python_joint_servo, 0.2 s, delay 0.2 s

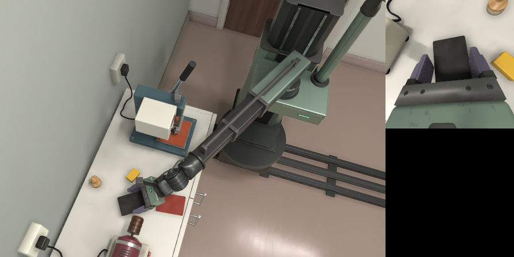R joints 27 153 153 -36 -43 -135, 763 -451 36, 47 -69 -55, -83 -56 0, 73. Torso joints 466. Base. Camera 1088 -268 1269, -48 -5 -87, -27 96 10
arm.servo_j([0.477, 0.153, 0.153, -0.628, -0.748, -2.358])
arm.gripper.move(0.073)
torso.move(0.466)
base.move(0.000, 0.000, 0.000)

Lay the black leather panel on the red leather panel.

arm.servo_j([0.333, 0.138, 0.138, -0.879, -1.054, -1.959])
arm.gripper.move(0.068)
torso.move(0.468)
